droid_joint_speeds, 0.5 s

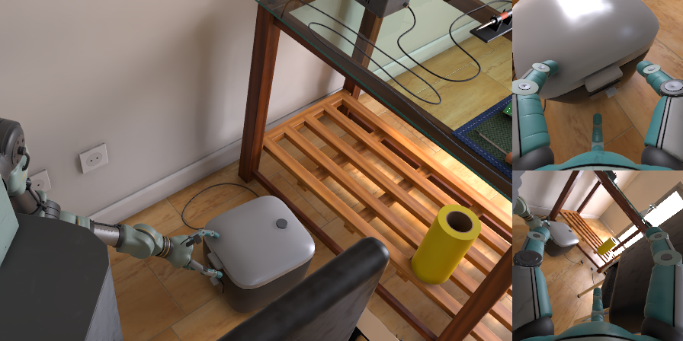R joints 42 64 -82 126 51 12 71, 399 -86 590, 41 91 -8, 89 -39 23, 142, tips 0 -82 147, 71 41 147, -71 41 147. L joints -6 13 12 65 11 -11 120, 425 448 182, 74 27 -61, 52 -82 26, 124, tips 0 70 146, 61 -35 147, -60 -35 147. Torso joints 14. Camera 517 -443 1629, 1 66 -75, 99 11 10

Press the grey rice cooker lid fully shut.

[0.00, 0.00, 0.00, 0.00, 0.00, 0.00, 0.00, 0.00, 0.000, 0.000, 0.000, 0.000, 0.000, 0.000, 0.000, 0.000, 0.000, 0.03, 0.01, -0.03, -0.10, 0.01, 0.08, -0.01, 0.13, 0.000, 0.000, 0.000, -0.002, 0.001, -0.001, 0.000, 0.000, 0.000, 0.000]
